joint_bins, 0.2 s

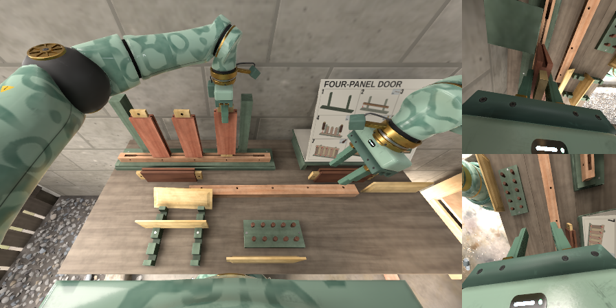R joints 107 79 -101 128 -105 90 -70, 366 -286 248, 0 28 -96, 100 0 0, 46. L joints 103 5 -95 61 -117 108 -69, 566 18 271, 1 0 -100, -100 0 -1, 24. Torso joints 331. Base. Head 0 51. Camera 145 0 600, 62 0 -78, 0 -100 0

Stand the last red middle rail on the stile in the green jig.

128 128 128 128 128 128 128 106 126 128 128 128 127 126 129 3 128 128 128 128 128 128
